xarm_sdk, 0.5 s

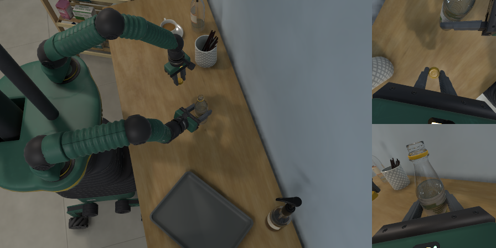R 612 97 837, 68 61 -41, 67 -74 0, 57. L 516 235 884, -1 0 -100, -83 -56 1, 31. Camera 546 -618 2172, -1 44 -90, 99 -9 -6
right.set_servo_cartesian([611.6, 97.4, 837.4, -179.9, -65.8, 41.9])
right.set_gripper_position(440)
left.set_servo_cartesian([515.8, 234.8, 883.6, 179.7, 0.2, -56.0])
left.set_gripper_position(236)

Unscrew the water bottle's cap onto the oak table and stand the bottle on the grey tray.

right.set_servo_cartesian([611.1, 97.1, 838.5, -179.9, -65.9, 41.9])
right.set_gripper_position(407)
left.set_servo_cartesian([515.4, 234.8, 786.9, 180.0, -0.1, -60.9])
left.set_gripper_position(11)
